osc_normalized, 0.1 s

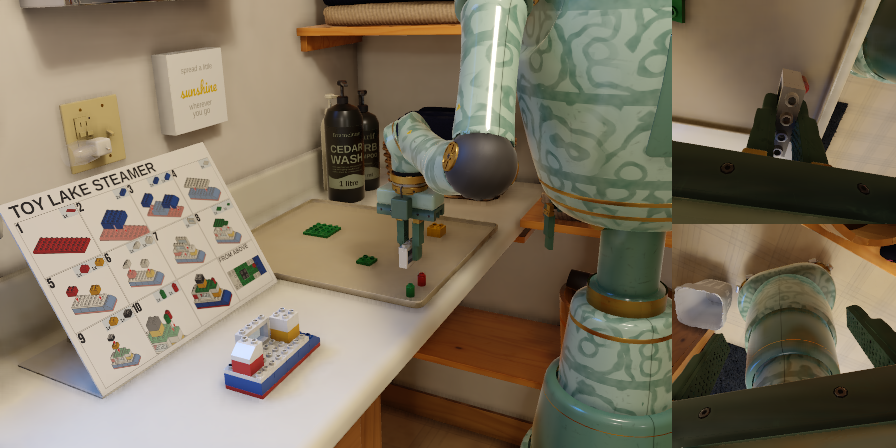R 250 -35 14, 0 0 -100, 0 -100 0, 110. L 135 342 70, 1 0 -100, -62 -78 0, 14. Base. Camera -943 589 522, 94 -10 -34, -12 -99 -5

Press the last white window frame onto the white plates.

[0.000, 0.000, 0.000, 0.000, 0.000, 0.000, -1.00, -0.104, 0.099, 0.016, 0.006, -0.003, 0.004, 1.00, 0.000, 0.000, 0.000]
